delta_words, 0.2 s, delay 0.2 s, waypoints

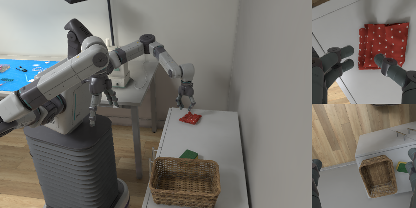R -207 538 875, 0 100 0, 37 0 93, 126, tips 0 -75 146, 12 74 147, -12 74 147. L 149 859 1420, 0 100 0, 84 0 -55, 30, tips 0 24 145, 12 -23 146, -12 -23 147. Camera 926, -1 51 86, 100 3 0

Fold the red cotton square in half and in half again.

R right 0 tipaway 0 L left 2 down 35 away 1 tipaway 0 open 1i500500500m500500500
